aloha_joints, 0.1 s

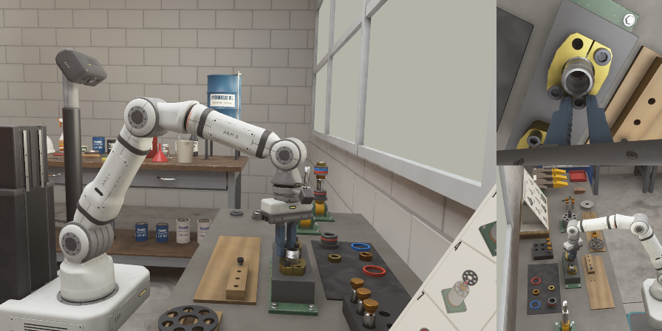R joints 10 26 81 0 73 44, 626 -102 93, 0 0 -100, -81 -59 0, 15. Torso joints 277. Base. Camera 679 -957 397, -16 98 -13, 99 17 2
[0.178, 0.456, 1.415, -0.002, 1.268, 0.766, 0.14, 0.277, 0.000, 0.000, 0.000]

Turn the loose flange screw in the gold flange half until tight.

[0.181, 0.457, 1.412, 0.007, 1.273, 0.769, 0.23, 0.277, 0.000, 0.000, 0.000]
